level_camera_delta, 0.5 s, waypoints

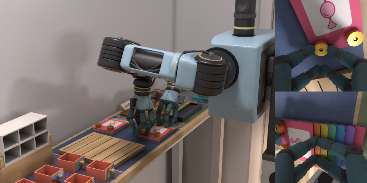R 97 614 1594, -27 84 -46, 42 54 73, 0, tips 19 -10 131, 19 1 127, -19 -2 126, -19 -15 130. L 4 597 1502, -6 100 -6, 65 -1 -76, 18, tips 18 17 130, 19 -17 131, -19 -6 127, -19 6 127. Base. Camera 1455, 0 29 96, 100 1 0

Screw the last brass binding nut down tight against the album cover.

R501507500501500499500t500505498i500502501m500503502r500508497 L496501513500590500486t500499499i500502499m500500500r500500499 B500500500
